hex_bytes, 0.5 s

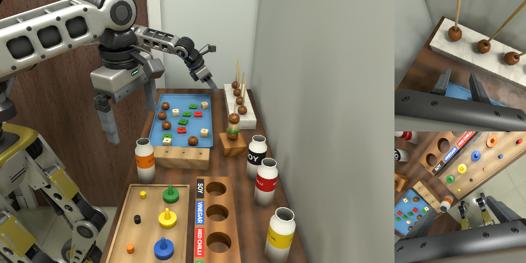R -124 290 505, 3 100 9, -47 9 -88, 110. L 70 490 1117, 57 82 12, 20 0 -98, 41. Base. Camera 551, 0 53 85, 100 0 0

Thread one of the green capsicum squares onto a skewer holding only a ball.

800800800800800800000488A0D594613803ABEA0C800800800
